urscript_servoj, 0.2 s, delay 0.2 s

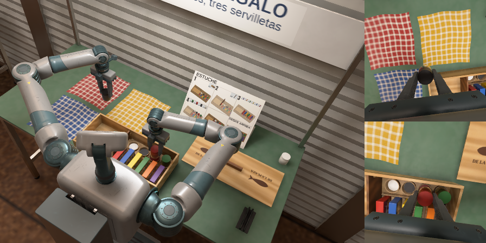R joints 90 11 -93 116 89 -88 105, 447 48 83, 0 0 -100, 0 -100 0, 47. L joints 111 64 -106 102 99 -91 36, 568 441 178, 0 0 -100, 0 -100 0, 47. Torso joints 693. Base. Camera -314 -412 1390, 59 26 -77, 49 -87 8
servoj([1.5707, 0.1884, -1.6147, 2.0165, 1.5495, -1.5317, 1.8316]) # right
rq_move(161) # right
servoj([1.9408, 1.1227, -1.8527, 1.7769, 1.7347, -1.5906, 0.6367]) # left
rq_move(162) # left
set_torso([0.693])
set_base([0.000, 0.000, 0.0000])

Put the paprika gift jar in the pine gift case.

servoj([1.5353, 0.1892, -1.6439, 2.0139, 1.5015, -1.5141, 1.8310]) # right
rq_move(172) # right
rq_move(173) # left
set_base([0.000, 0.000, -0.0002])
